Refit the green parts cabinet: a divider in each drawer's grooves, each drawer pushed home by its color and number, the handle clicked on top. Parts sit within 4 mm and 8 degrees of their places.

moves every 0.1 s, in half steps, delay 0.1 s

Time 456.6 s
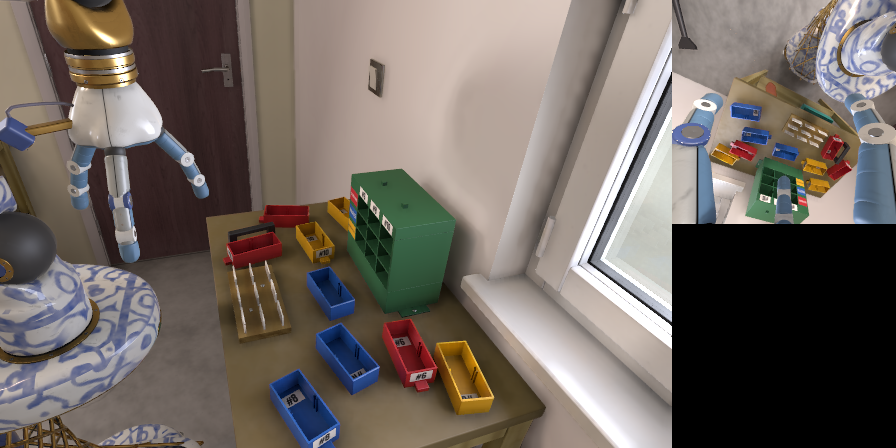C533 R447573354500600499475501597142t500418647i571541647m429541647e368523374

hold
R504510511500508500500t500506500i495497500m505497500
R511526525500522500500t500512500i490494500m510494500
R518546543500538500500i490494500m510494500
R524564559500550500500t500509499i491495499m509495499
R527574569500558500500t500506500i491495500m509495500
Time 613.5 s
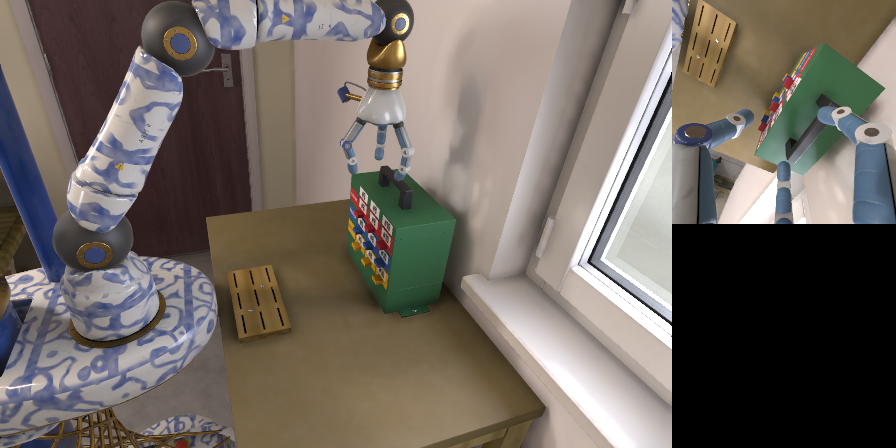C533 R519590431501600501595499531082t500452647i543525647m456525647e441530403

R400484469m502499500
R406484470i499500500
R414486471
R431490478
R452492485
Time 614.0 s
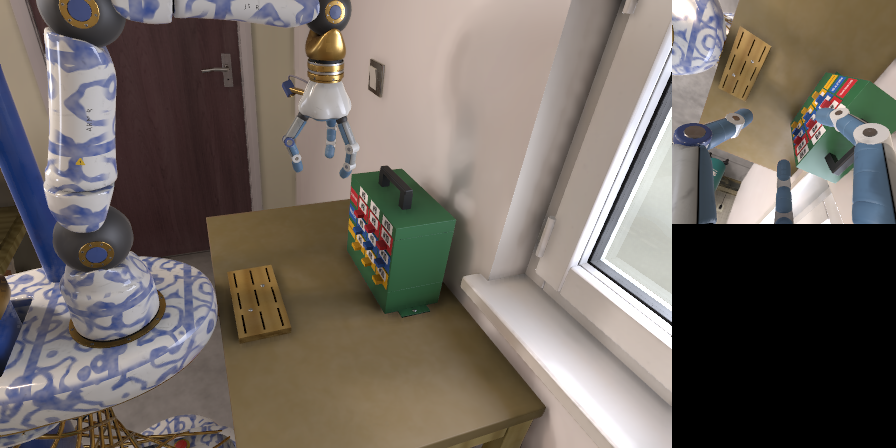C533 R497587424501600501595499531080t500452647i542524647m458524647e419523392

R477496492
R493498497
hold
hold
hold
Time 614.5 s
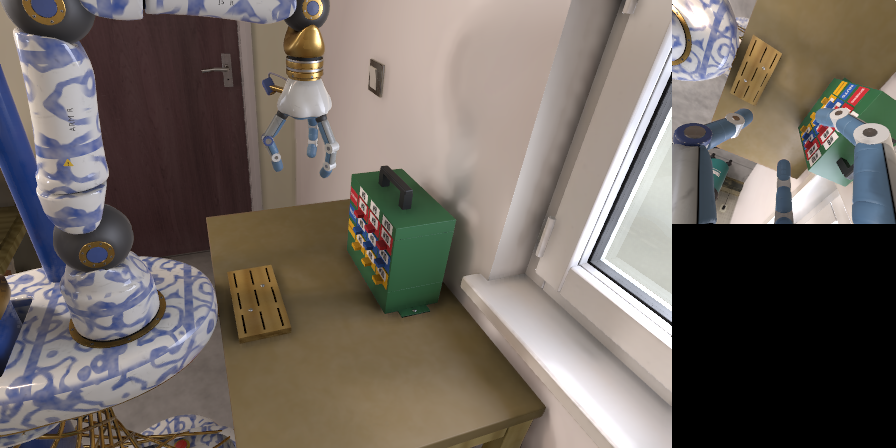C533 R493586423500600501595500531080t500452647i542524647m458524647e417522391

hold
hold
hold
hold
hold
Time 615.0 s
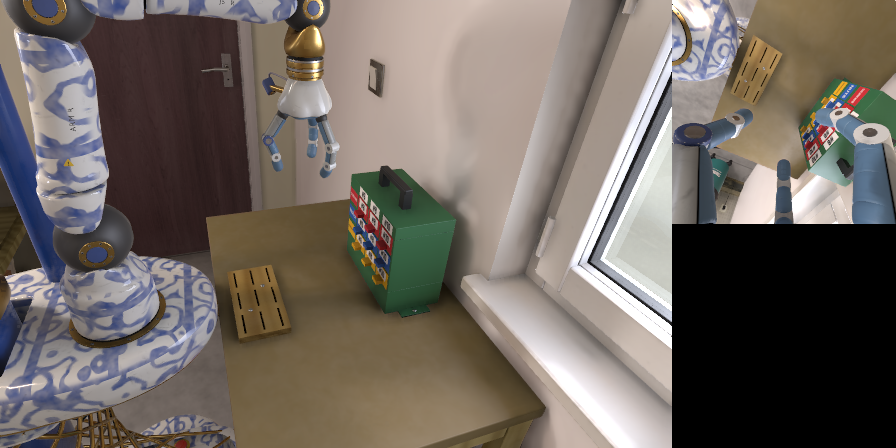C533 R493586423500600501595500531080t500452647i542524647m458524647e417522391

hold
hold
hold
hold
hold
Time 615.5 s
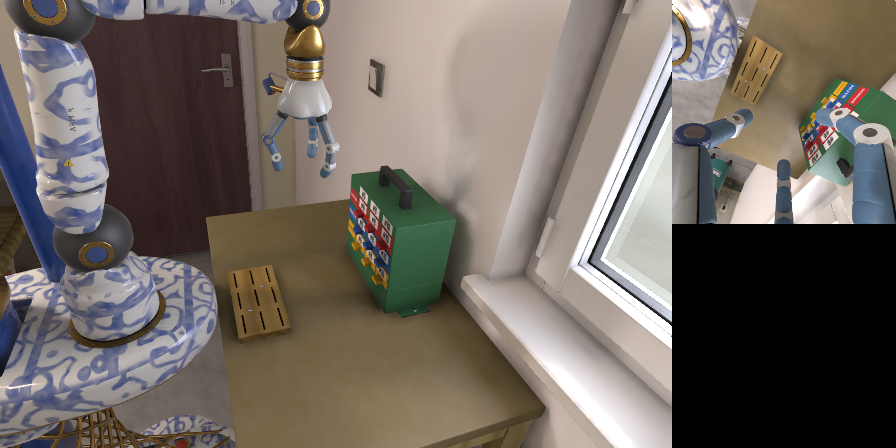C533 R493586423500600501595500531080t500452647i542524647m458524647e417522391

done
